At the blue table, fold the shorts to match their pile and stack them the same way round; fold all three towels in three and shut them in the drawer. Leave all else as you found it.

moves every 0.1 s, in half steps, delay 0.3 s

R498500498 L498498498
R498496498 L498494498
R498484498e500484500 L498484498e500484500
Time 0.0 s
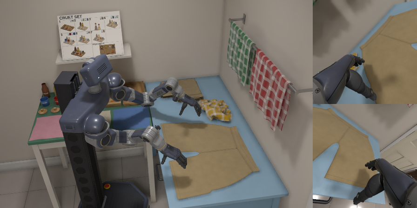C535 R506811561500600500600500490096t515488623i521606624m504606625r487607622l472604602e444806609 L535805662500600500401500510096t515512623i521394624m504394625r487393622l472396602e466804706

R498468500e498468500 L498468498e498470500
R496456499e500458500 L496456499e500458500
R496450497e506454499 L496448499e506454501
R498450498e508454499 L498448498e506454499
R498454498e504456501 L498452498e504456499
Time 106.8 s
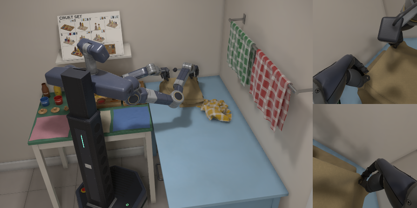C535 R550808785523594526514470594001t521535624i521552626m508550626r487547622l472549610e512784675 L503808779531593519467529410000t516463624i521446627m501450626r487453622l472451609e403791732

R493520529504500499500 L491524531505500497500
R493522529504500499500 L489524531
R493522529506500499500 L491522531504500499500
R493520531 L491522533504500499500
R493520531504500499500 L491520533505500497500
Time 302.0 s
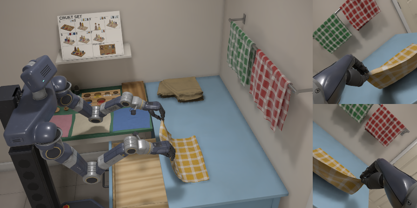C535 R501790551542590511587457524000t514544624i523552626m501551626r487547622l472549609e399805541 L490790630543590500410543499000t514458623i521446626m505451627r487453622l472451609e386799659

R480564497496500512500 L480566497500500512500
R483566495496500510500 L482564497500500510500
R483564495496500510500 L485562496500500510500
R484560498499500508500 L486560496501500508500
R488556498499500506500 L486556498501500506500
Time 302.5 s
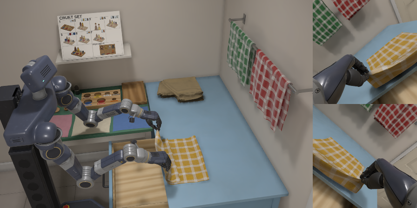C535 R494810551529595508592469526000t514545624i523552626m501551626r487547622l472549609e389811537 L483810629531595500405531500000t514458623i521446626m505450627r487453622l472451609e377806654

R488548498497500506500 L486550498499500504500
R488538498 L490538498500500502500
R490528498500500500500 L492526499
R494514499 L494514499
R498504500
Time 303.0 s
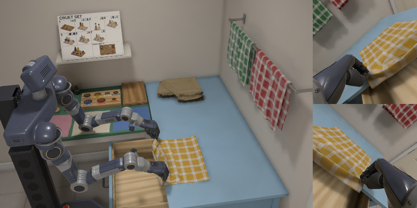C535 R490824550523597506593476527000t514545624i523552626m501551626r487547622l472549609e384812534 L480824629525597500403525500000t514458623i521446626m505450627r487453622l472451609e371809650

hold
hold
hold
hold
hold
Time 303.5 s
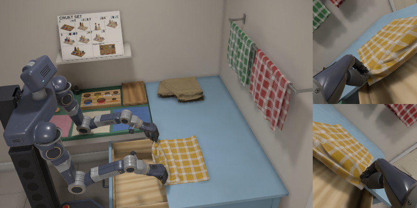C535 R489828550523597507593476527000t514545624i523552626m501551626r487547622l472549609e382813533 L479828629525597500403525500000t514458623i521446626m505450627r487453622l472451609e369810649

R500498500 L498498502
Le502496510
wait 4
R508496501500500502500e514494514 L508496501499500504500
R520494503499500504500 L520494503499500506500
R524494504499500506500 L524494504501500506500
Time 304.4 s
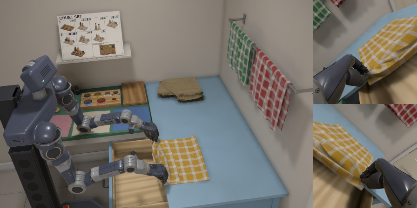C535 R489828550523597506593476527000t514545624i523552626m501551626r487547622l472549609e382813533 L479828629525597500403525500000t514458623i521446626m505450627r487453622l472451609e369810650

R524494502497502506500 L522494501501500506500
R522492501497500506500 L522492501499500506500
R520492503499500506500 L520492503499500504500
L512494502500500502500
R502498500
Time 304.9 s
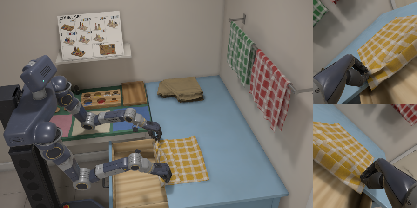C535 R494827551519598505594480527000t514545624i523552626m501551626r487547622l472549609e389811537 L484827630520598500402520500000t514458623i521446626m505450627r487453622l472451609e377806654

hold
hold
hold
hold
Rt505530484i496479490m503491495r500502500l499503501 Lt505471485i498520491m500509494r500497500l499497501
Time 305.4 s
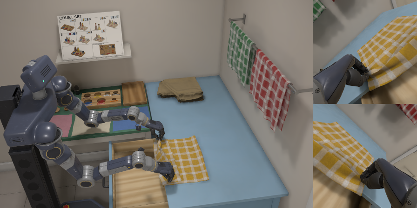C535 R497826551516599505595483527000t514545624i523552626m501551626r487547622l472549609e393809539 L487826630517598500402517500000t514458623i521446626m505450627r487453622l472451609e381804655

Rt503508495i498497498m502504498r499514501l498512502 Lt503492495i499503497m499495497r500489501l497489502
Rt502481501i499519501m501519501r499524501l499524501 Lt501517501i499485500m499478499r498475501l498477501
Rt501471501i500523499m501520500r500525501l501524499 Lt501527502i499481500m500476499r499474500l500477500
Rt502469501i499523498m502516499r501514499 Lt501529502i500480499m500480500r501483499l502484499
Rt500484500i499511498m502511499r501508499l502508499 Lt500515500i500488499r502492499l501491499
Rt500496500m501506500l501505499 Lt500504500l502494499
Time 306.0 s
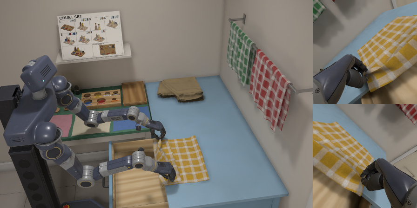C535 R497826551517598505595483527021t515531624i522567627m502567626r486569623l471571611e393809539 L486826630517598500402517500022t515470624i521434626m504432626r486431623l470430611e381804655

Li500499500
Lt500499500
Ri500500501
hold
R500496498 L498496498
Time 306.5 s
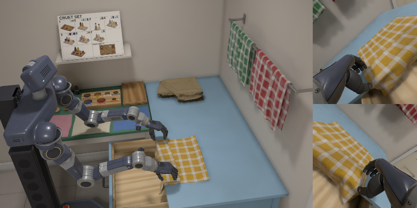C535 R497826551517598505595483527047t515516624i521578625m504577625r487577622l473580609e393809539 L486826630517598500402517500047t515484625i521423625m504422625r488423622l473420609e381804655

R500494498 L500496498
R500494500 L500494500
L500494500
R500496500 L500494500
R500494500 L500496500
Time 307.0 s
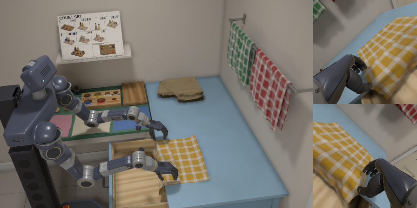C535 R497826551517598505595483527046t515516624i521578626m504577625r487577622l473580609e393809539 L487826630517598500402517500046t515484624i521423625m504422625r488423622l473420609e381804655

L500496500
R500490500 L500488500
R502478500500500502500 L502476500500500502500
R506466499499502504500 L506466501501498504500
R512458500497502504500 L510460500501498506500
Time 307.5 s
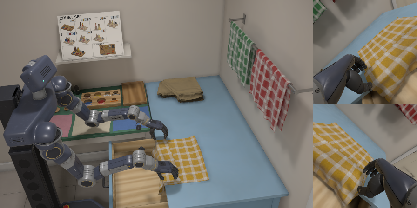C535 R498825551517599505595483527046t515516624i521578626m504577625r487577622l473580609e394808539 L487825630517598500402517500046t515484624i521423625m504422625r488423622l473420609e382803656

R516462502497502506500 L516462500499498506500
R518474503499502506500 L520474503499498506500
R522486503499502506500 L522488501499498506500
R526496504499502506500 L526494504501498504500
R530500503499502506500 L530498505501498504500
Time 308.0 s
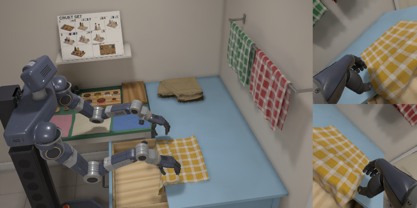C535 R502815552512599503596487525046t515516624i521578626m504577625r487577622l473580609e402803542 L491816631512599500401512498046t515484624i521423625m504422625r488423622l473420609e391797658

R536502504497502506500 L536502506499498506500
R540506506497502504500 L540506504499498506500
R543510507499502504500 L544510505499498504500
R540512504499502504500 L540512504499498504500
R532510503500502502500 L532510505501498504500
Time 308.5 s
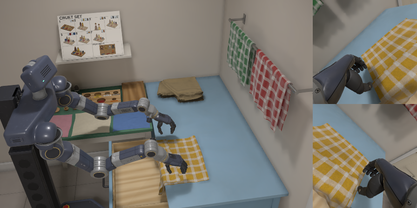C535 R510816553507600501597493524046t515516624i521578626m504577625r487577622l473580609e410798544 L499816632507600500400507497046t515484624i521423625m504422625r488423622l473420609e398792658

R518506503 L518506503
R506500501500500500500
R498498500 L498498500
hold
hold
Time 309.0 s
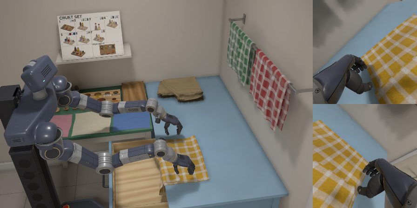C535 R519819554503600501597496523046t515516624i521578626m504577625r487577622l473580609e418791544 L508819633503600500400503495046t515484624i521423625m504422625r488423622l473420609e406785655

R502504498500502500500t500508500i500491500m500491500r500491500l500490500 L502504498500498500500t500492500i500508500m500508500r500509500l500508500
R506510499500504502500t500512500i500487500m500488500r500487500l500487500 L506512499500498502500t500488500i500511500m500512500r500513500l500512500
R510516498499504504500t500511500i500488500m500488500l500488500 L510516500499496504500t500488500i500511500m500512500l500511500
R512520498499504504500t500503500m500494500l500495500 L512518498499496504500t500498500i500501500m500501500r500504499
R510522500499504504500t500503500m500497500l500498500 L510520500499496504500t501486496i500507498m500503498r500502500l500503500
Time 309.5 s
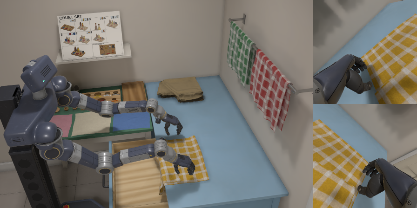C535 R519820554503600501598497522038t515520624i521573626m504572626r487572622l473574609e418791544 L508820633503600500400503494038t515480624i521427625m504427625r488428622l473424609e406785654

R508522501497504504500i500497499 L508522499499496504500t500499500i500501500m500501500r500501500l500502500
R504522499497504504500t501511497i500493498m500496499 L504522499499496504500t501488497i500507499m500505499e511488494
R500522498t500502499i500499499m500499499 L500522498t499504502i500499501m500501501
R500522498t499499501i500502501m500501500 L500522500502498500500t500494498i500503499m500502499
R498524500i500504501 L498524500t501483494i499509497m500505499
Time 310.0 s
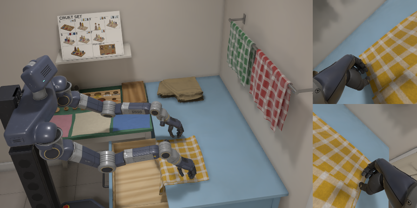C535 R522826554498600499598502518019t515529624i521562625m504563626r487564622l472566609e421788543 L512826633498600499400498491017t516467623i521436625m504435625r488436622l473434609e410783651

R498518500 L498518500500500500500t499504501i500499501m500500501
R496512499 L496512499t499510503
R496506499
hold
L498502500i500498500m500499500
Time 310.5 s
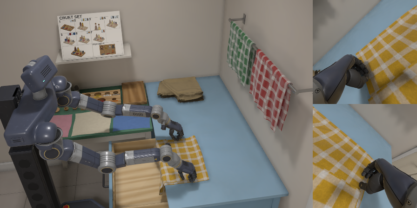C535 R523832554498600499598502517018t515530625i521563625m504563625r487564622l472566609e421788542 L512832633497600500401497490011t515464623i521439625m504438625r488436622l473434609e410783650

Li500498500
Rt500497499i500504500m500504500r500503500l500503500 Lt500504500i500493500m500495500r500497500l500496500
R496500499t500487499i500514500m500514500r500510500l500512500 L496500499t500512500i500483500m500484500r500490500l500489500
R492500499t501476499i500525499m500520500r500514500l499519500 L492500499t500520500i500472499m500475499r500483500l499481500
R492500499t500482500i500526499m500525499r500517500l501514500 L492500499t500517500i500473499m500475499l500484500
R492500499t500491500i500519498m500520498 L492500501i500480498m500481498r500489500
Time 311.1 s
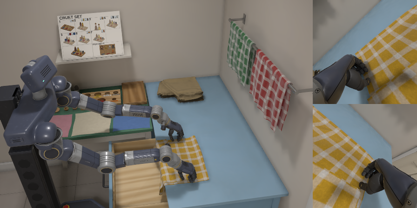C535 R522832554498600499598502517021t515529624i521565625m504565625r487566622l472568609e421788542 L512832633498600500401498490021t515471624i521436625m504435625r488434622l473432609e410783650

R492500497i500504500m500514499l500503500 L492500501i500491499m500489499
R492500497i500494501 L492500499i500505501m500496500
R492498499t500505500i500495501m500504500 L490498498i500511502m500501501
R490498498t501513500i500493501m500496502r500499500 L490498498t501491500m500501502
R490500498t501523497i500489500m500491501 L492500499t501479498i500511501m500506502
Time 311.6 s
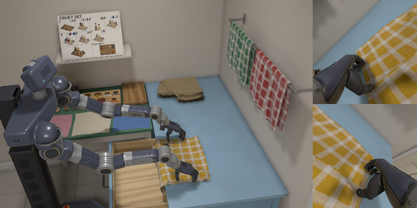C535 R521832553498600499598502517069t515509624i521590625m504594623r487585622l472586609e419790542 L510832633498600500401498490070t515490624i521406624m504405623r488415622l472413609e409785651

R492500499t502529494i500484500m500488501 L492500499500500500500t502470494i500514500m500509501
R492500499t501518496i500488499m500489500r500496500l500496500 L490502498t500509500i500501500m500509500
R492500499t500505499m500492500r500492500l500492500 L490502498i500495500m500507500
R492500499t498471505i500511501m500500501r500502500l500501500 L490502498i500492500
R492500499i500513501m500503501l501504500 L492502499500500500500i500494500m500503501
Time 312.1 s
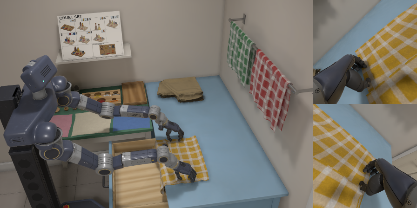C535 R519832553498600499598502517025t517538620i521574625m504583625r487583622l472585609e418792542 L508832632498600500401498490036t516469622i521422625m504414625r488415622l472413609e407786652

R492500499i500510500m500504501l501504500 L494502499
Rt500492500i500505500m500504501l500502500 L494502499
Ri500501500 Li500501500
L496502499i500502500m499500500
Ri500499500 Lm500499500
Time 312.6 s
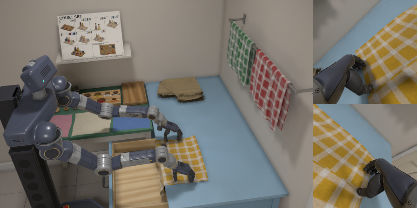C535 R517832553498600499598502517059t515510625i521585625m504584625r487585622l473586609e416793542 L507832632499600500401499490060t515490624i521413625m504418625r488415622l472413609e406787652

Ri500499500 Li500502500
Li500501500
Lm500498500
hold
hold
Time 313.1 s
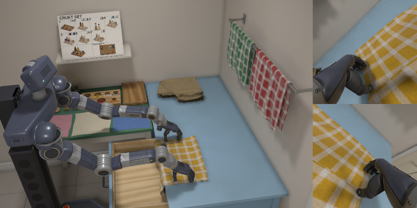C535 R517832553498600499598502517060t515510625i521585626m504584625r487585622l472587609e416793542 L507832632499600500401499490059t515490624i521415625m504417625r488415622l472413609e406788652

Rm500502500
R498502500502500500500t500504500i500496500m500496500r500495500l500495500 Lt500494500i500505500m500504500r500505500l500504500
R498504500m500495500 L498502500500500500500
R496504497500500498500i500495500r500495500 Li500505500m500505500r500505500l500503500
R496504497t500504500i500495500m500495500r500495500l500496500 L496504499500500498500t500496500i500505500m500504500r500505500l500503500
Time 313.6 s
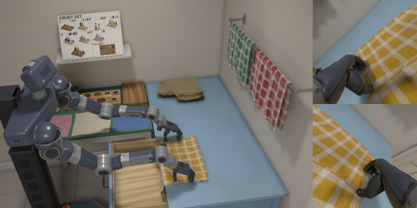C535 R517832553498600499598502517060t515510625i521584626m504584625r487585622l472587609e416793543 L506832632499600500401499490059t515490624i521415625m504417625r488415622l472414609e406788652

Rt500504500i500495500m500495500r500495500l500496500 Lt500496500i500505500m500504500r500505500l500504500
R498502500500500498500i500495500m500495500r500494499l500496500 L498502500i500505500m500504500r500506500
Rt500504500i500495500m500495500r500494499l500496500 L500502500500500498500t500496500i500505500m500504500r500506500l500503500
Rt500505500i500494500m500495501r500494500l500496500 Li500505500m500504500r500506500l500504500
Ri500494500m500495500l500496500 Lt500496500i500505500m500504500r500506500
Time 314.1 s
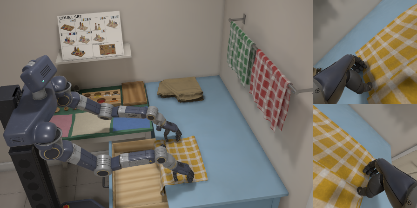C535 R517832553500600500598500517047t515515625i521577626m504577625r487576622l472579609e416794542 L506832632500600500401500490046t515483624i521422625m504424625r488424622l472420610e405788652

Rt500506500i500494500m500495500r500495500l500496500 Lt500496500i500505500m500504500r500506500l500504500
Rt500506500i500494500m500495500r500495500l500496500 Lt500496500i500505500m500504500r500506500l500504500
R500504498t500507500i500494500m500495500r500495500l500495500 Lt500496500i500505500m500504500r500506500l500504500
Rt500507500i500494500m500495500r500495500l500495500 Lt500495500i500505500m500504500r500506500l500504500
Rt500507500i500494500m500495500r500495500l500495500 Lt500495500i500505500m500504500r500506500l500505500
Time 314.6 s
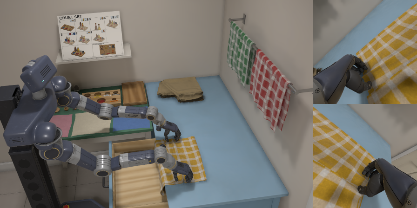C535 R517832553501600500598499517035t515519625i521568626m504569625r487568622l472573609e415794542 L506832632501600500401501490036t515480624i521429625m504430625r488434622l472426610e405788652

Rt500508500i500494500m500495500r500495500l500494500 Lt500495500i500505500m500504501r500506499l500505500
Rt500508499i500493500m500495500r500495500l500494500 Lt500495500i500505500m500504501r500506499l500506500
Rt500508499i500493500m500495500r500495500l500494500 L502504500t500495500i500505500m500505500r500506500l500506500
R500504498t500508499i500493499m500495500r500495500l500494500 Lt500494500i500506500m500505500l500506500
Ri500492499m500495500r500495500l500494500 Lt500494500i500506500m500505500r500505500l500506500
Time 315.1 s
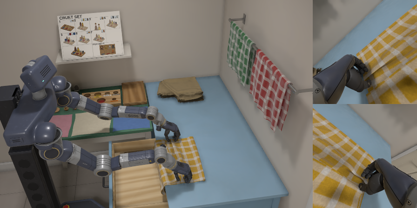C535 R517832553501600500599499517016t515528625i521558626m504560625r487559622l472563609e415794542 L506832632501600500401501490023t515475624i521438626m504437626r488444621l472434610e405788652

Rt501506500i500493499m500495500r500495500l501494500 Lt500494500i500506500m500505500r500506500l500506500
Rt501506500m500495500r500494500l501494500 Lt500493500i500507500m500506500l501506500
R500504500t501507500m500494500r500494500l500494500 Lt500492499i500507499m500506499l501506500
Rt501503499m500494499l500495500 Lt500497499i500508498m500506499l500506499
Rt501507498m500498499 Li500507498m500507499l500505499
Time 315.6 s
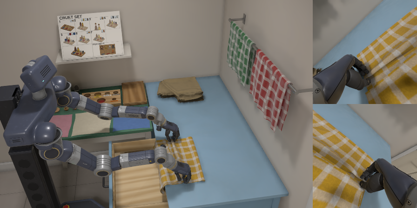C535 R518832553501600500598499517004t514533625i521550626m504554626r487552622l472555610e415794542 L507832632501600500401501490012t515471625i521444626m504443626r487452622l472443610e405788652

Rt503523492i499491496m500495497 Li500503499
Rt505536485i498484493m501491495 Lt500493499i499503499m500500499
Rt506543478i497479489m501489494 Lt502478494i499510496m500503498
R498504498 Lt504465486i498517492m501506496
Lt505461480i497520489m501509495
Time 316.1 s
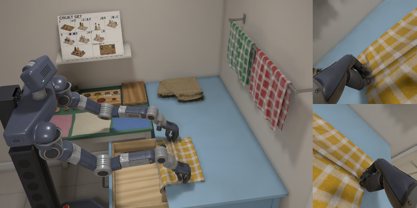C535 R518832553501600500598499517000t514535625i521549625m504551626r487547622l472549610e416794542 L507832632501600500401501490006t515471625i521450626m504451625r488453622l472451609e405788652

Rt506539479 Lt505462481m501509496
Li497521489m500508496
hold
hold
Li497523489m501510495
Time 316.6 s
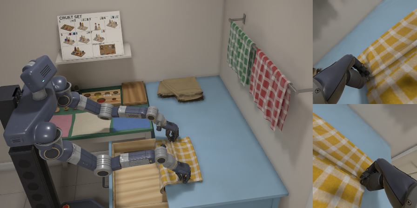C535 R518832553501600500598499517000t515538625i522549625m504549625r487547622l472549610e416794542 L507832632501600500401501490000t515463624i522450625m506451624r488453622l472451609e405788652

Lt505464481
hold
hold
hold
R498492498500500498500 L498490500
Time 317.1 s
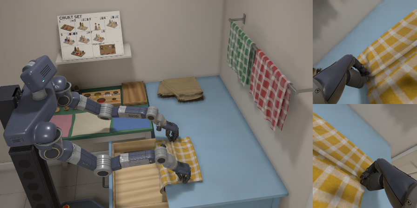C535 R518832553501600500598499517000t515538625i522549625m504549625r487547622l472549610e416794542 L507832632501600500401501490000t515464624i521450625m507452625r488453622l472451609e405788652

R496478497e499498508 L496478501500500498500
R494462499501498496500e498498510 L494462501501502494500
R490448500501498494500e497498508 L490450500501502494500
R488446498501498492500 L488446498501502494500
R490448498t506538479m501489494 L490448498501502494500
R490452498501498494500 L490452496501502494500
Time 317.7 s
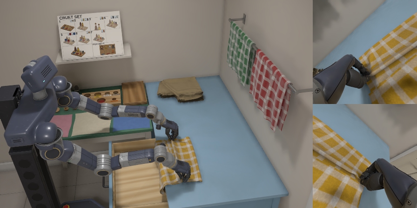C535 R517828553502600500598498518000t514539624i522550625m504550625r487547622l472549610e415794544 L507828632503600500400503491000t515464624i521450625m508452625r488453622l472451609e404789654

R488450498501498494500 L488450498501502494500
R485452496503498494500m503489495 L486450500501502494500
R484450498503498494500 L484450498499502494500e500492514
R482452497501498494500t506537480 L483450495499502494500
R482450497501496494500 L482450497501504494500
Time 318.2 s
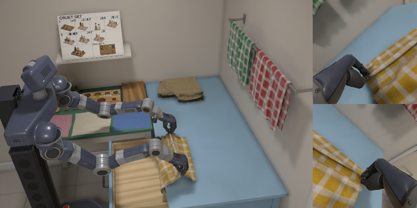C535 R515814553508600501598492520000t514541624i522550626m502549625r487547622l472549610e414795545 L504814632509600501401509492000t515464624i521450625m508452625r488453622l472451609e403788656

R483452495501496494500 L482452497501504494500
R483452495501498494500 L480452497501502496500
R480452497503498494500t506538479 L478452497501502496500
R478452497503498494500 L478452497501502494500
R477452494501498494500 L478452497499504494500
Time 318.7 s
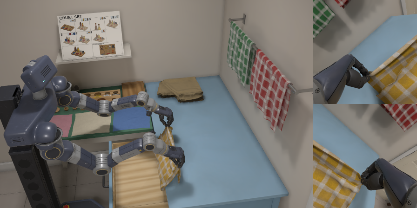C535 R511801552514599503596485522000t514541624i522550626m502549625r487547622l472549610e413795545 L500801632515599501401515495000t515464624i521450625m508452625r488453622l472451609e402787660

R477452494501496494500 L478452497499504494500
R478454497501496496500 L476454496501502494500e500488512
R478454497501498496500 L476454496501502494500
R477456494501498496500 L476456496501504496500
R475456494503496496500 L474456496501504496500
